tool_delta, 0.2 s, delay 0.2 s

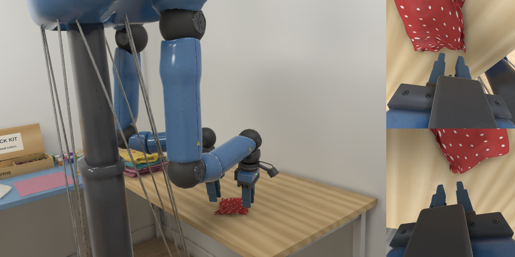R 153 509 1155, -5 99 10, 45 -7 89, 25. L 42 509 1222, 9 99 6, -46 10 -88, 24. Base. Camera 1368, -1 20 98, 100 7 0

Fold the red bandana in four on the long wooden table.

R501496499500497530510 L499473502497501532507 B500500500
